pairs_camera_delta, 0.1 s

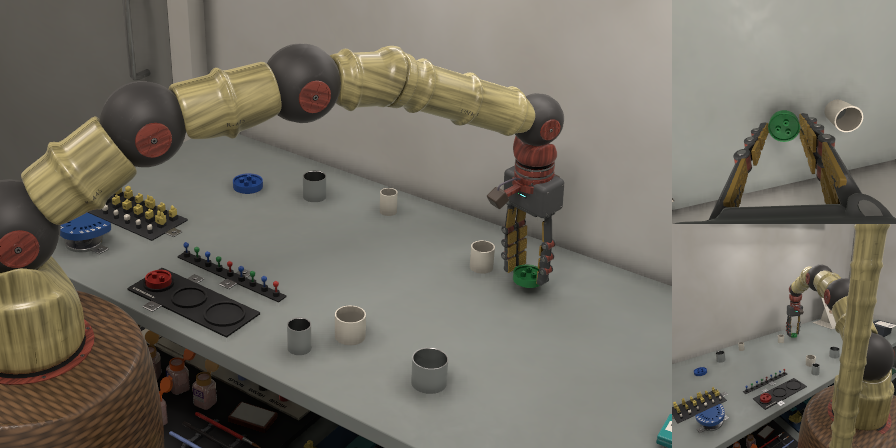R 328 70 1905, 5 84 54, -62 -40 68, 50. Base. Camera 1063, 0 -86 -50

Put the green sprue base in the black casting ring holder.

position x=-19 y=-29 z=-18 grip=-5 | base forward=+0 left=+0 turn_left=+0.0
